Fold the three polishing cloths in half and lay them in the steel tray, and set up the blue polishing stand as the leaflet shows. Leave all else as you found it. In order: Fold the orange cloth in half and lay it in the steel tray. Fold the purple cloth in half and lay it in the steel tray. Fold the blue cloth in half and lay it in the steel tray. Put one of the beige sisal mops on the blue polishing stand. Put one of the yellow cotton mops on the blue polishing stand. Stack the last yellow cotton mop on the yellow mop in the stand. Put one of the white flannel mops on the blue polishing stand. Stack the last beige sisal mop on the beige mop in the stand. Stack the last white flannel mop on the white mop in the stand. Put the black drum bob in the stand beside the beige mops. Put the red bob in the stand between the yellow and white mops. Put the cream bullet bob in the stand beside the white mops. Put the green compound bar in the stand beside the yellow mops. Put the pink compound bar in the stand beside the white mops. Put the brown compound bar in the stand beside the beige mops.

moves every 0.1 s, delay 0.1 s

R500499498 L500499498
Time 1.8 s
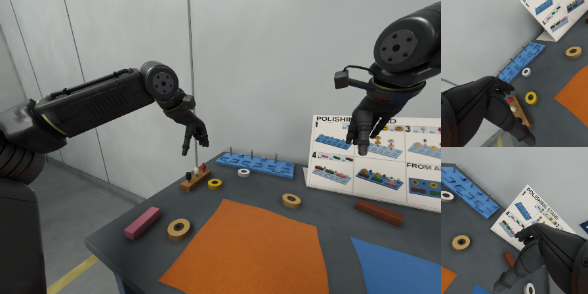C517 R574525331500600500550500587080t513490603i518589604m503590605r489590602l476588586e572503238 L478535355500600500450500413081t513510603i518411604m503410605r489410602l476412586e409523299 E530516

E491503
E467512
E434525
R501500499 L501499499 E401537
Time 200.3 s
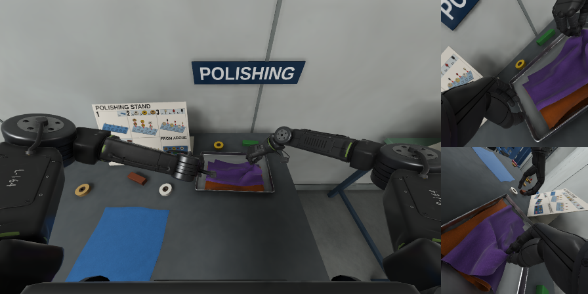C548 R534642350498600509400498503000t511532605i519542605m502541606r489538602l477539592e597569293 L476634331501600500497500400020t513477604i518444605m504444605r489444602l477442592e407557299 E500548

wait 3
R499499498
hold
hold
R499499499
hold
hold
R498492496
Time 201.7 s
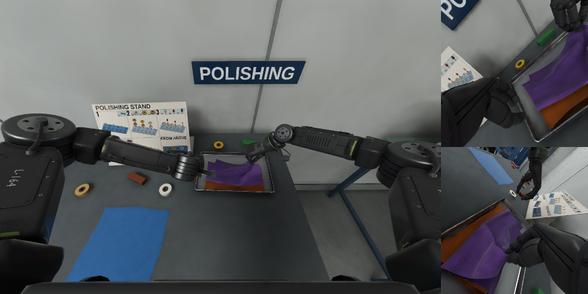C548 R532636348498600508400498503000t511532605i519542605m502541606r489538602l477539592e599567292 L476634331501600500497500400020t513477604i518444605m504444605r489444602l477442592e407557299 E500548

R491461487e507477497
R490460488501502500500
R490460489501504500500
R490461490502507500500
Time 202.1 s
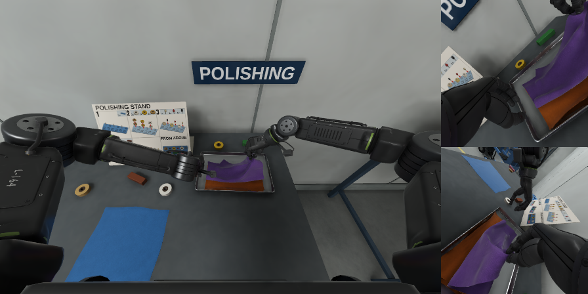C548 R529623344499600509400498504000t511532605i519542605m502541606r489538602l477539592e602559290 L476634331501600500497500400020t513477604i518444605m504444605r489444602l477442592e407557299 E500548

R490460491503509501500
R489460492504511501500e506475493
R489460492504512501500e504475494
R490463493503511500500e502475495
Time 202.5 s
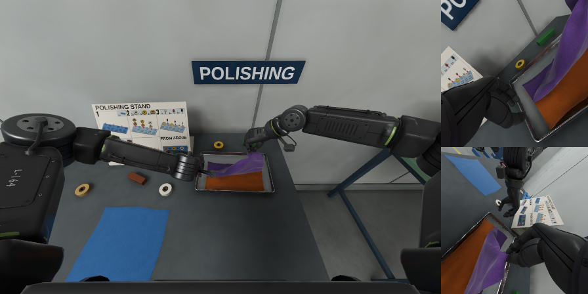C548 R526609341499599513401497515000t511532605i519542605m502541606r489538602l477539592e604551288 L476634331501600500497500400020t513477604i518444605m504444605r489444602l477442592e407557299 E500548

R491467494503510500500e501480496
R493474495503508500500e500484497
R494480496502506501500e498488499
R496488497
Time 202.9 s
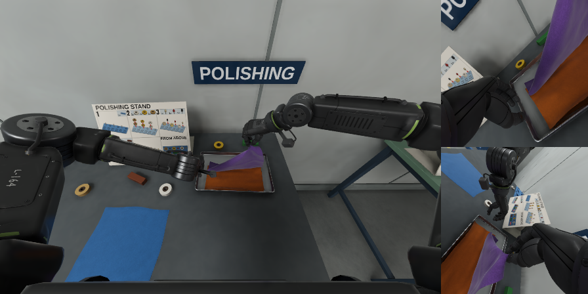C548 R523598340501599517404496526000t511532605i519542605m502541606r489538602l477539592e605543286 L476634332501600500497500400020t513477604i518444605m504444605r489444602l477442592e407557299 E500548

hold
R499498498
hold
hold
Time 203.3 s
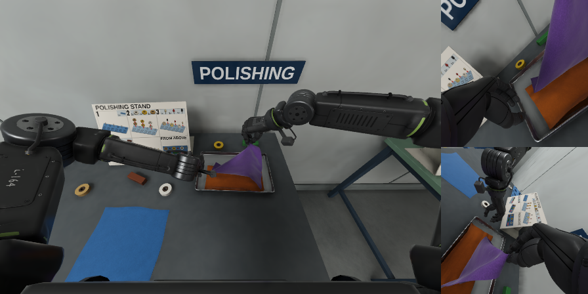C548 R522596339501598517404496528000t511532605i519542605m502541606r489538602l477539592e605541286 L476633331501600500497500400020t513477604i518444605m504444605r489444602l477442592e407556299 E500548

hold
hold
hold
hold
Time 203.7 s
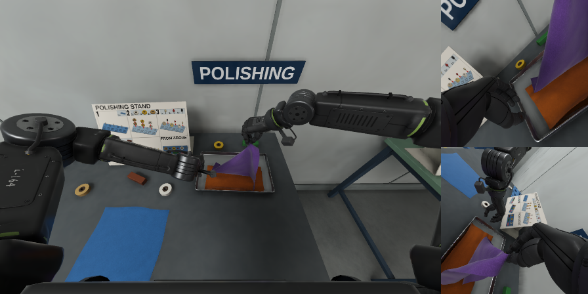C548 R522596339501598517404496528000t511532605i519542605m502541606r489538602l477539592e605541286 L476633331501600500497500400020t513477604i518444605m504444605r489444602l477442592e407556299 E500548

hold
hold
hold
hold
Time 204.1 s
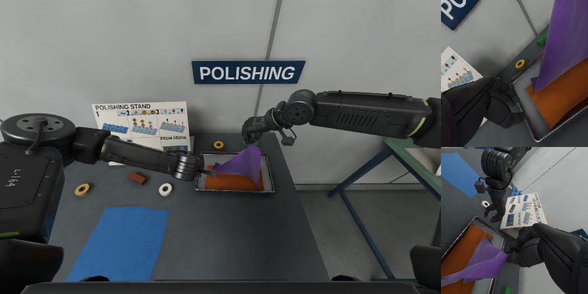C548 R522596339501598517404496528000t511532605i519542605m502541606r489538602l477539592e605541286 L476633331501600500497500400020t513477604i518444605m504444605r489444602l477442592e407556299 E500548

hold
hold
hold
hold
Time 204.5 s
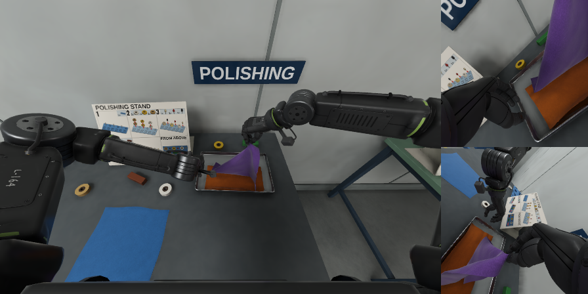C548 R522596339501598517404496528000t511532605i519542605m502541606r489538602l477539592e605541286 L476633331501600500497500400020t513477604i518444605m504444605r489444602l477442592e407556299 E500548

hold
hold
hold
R500498499501501500500
R499493499501504500500
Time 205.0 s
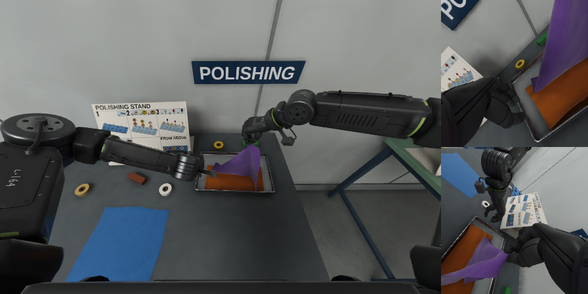C548 R522596339501598517404496528000t511532605i519542605m502541606r489538602l477539592e605541286 L476633331501600500497500400020t513477604i518444605m504444605r489444602l477442592e407556299 E500548

R499486498501508501500
R498477498501512502500
R497471498502516503500
R498466498502518504500
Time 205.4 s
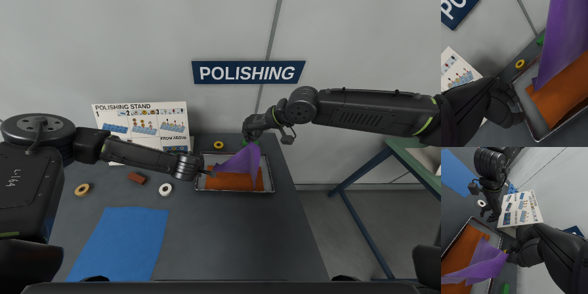C548 R522592339501598518407494536000t511533605i519542605m502541606r489538602l477539592e606539285 L476633331501600500497500400020t513477604i518444605m504444605r489444602l477442592e407556299 E500548

R498466498502519504500
R500469498502519504500
R501474497502520504500e500485494
R503479497502520505500
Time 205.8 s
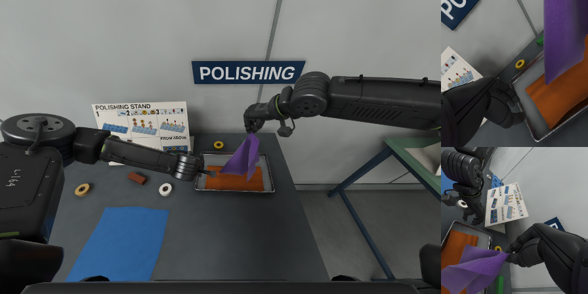C548 R522581339501598520417489555000t512533605i519542606m502541606r489538602l477539592e606534282 L476633332501600500497500400020t513477604i518444605m504444605r489444602l477442592e407557299 E500548

R503484497502521505500
R503487497502521505500
R503488498501522505500
R504487498501522505500
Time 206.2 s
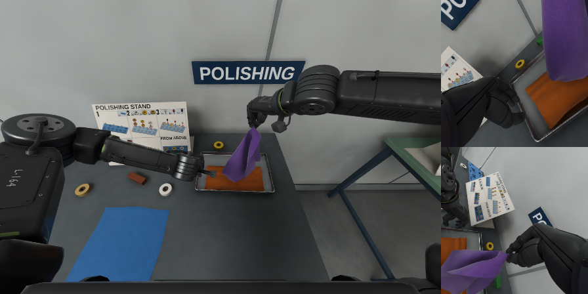C548 R523575339500598522434484573000t512533605i519542606m502541606r489538602l477539592e606531280 L476634332501600500497500400020t513477604i518444605m504444605r489444602l477442592e407557299 E500548

R505487497501522505500
R505487496502521505500e495491500
R505487496501521505500e494489501
R505487496501521505500
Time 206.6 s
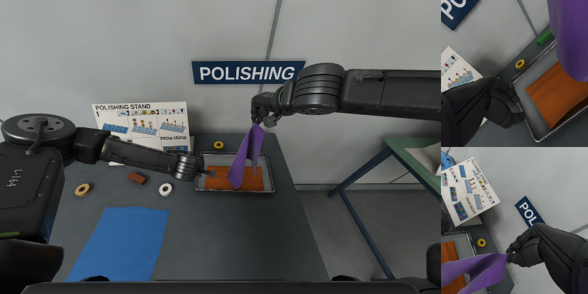C548 R525571338500597523457479588000t512533605i519543606m502540606r489538602l477539592e606528280 L476634332501600500497500400020t513477604i518444605m504444605r489444602l477442592e407557299 E500548

R505487497501522505500
R505488497501522505500e489484502
R504487497501522505500e486478500
R505487497501522505500e485474497
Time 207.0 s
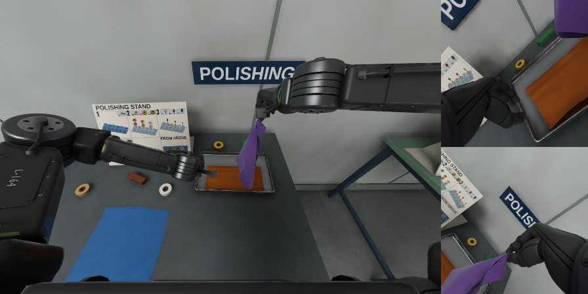C548 R526567337500597524482476595000t512533605i519543606m502540606r489538602l477539592e603524281 L476634332501600500497500400020t513477604i518444605m504444605r489444602l477442592e407557299 E500548

R505487496502521504500e483473497
R505488496502520504500e483473496
R504489497501517503500e483474495
R503491498501514503500e485478495
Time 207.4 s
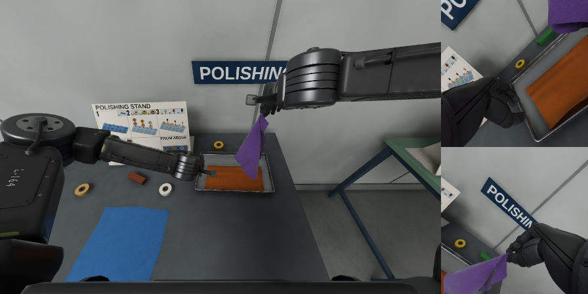C548 R528562337501597526508474596000t512533605i519543606m502540606r489538602l477539592e598515279 L476633332501600500497500400020t513477604i518444605m504444605r489444602l477442592e407556299 E500548

R502493498500511502500e488483496
Re492490498
R501497498
R501499499500501500500
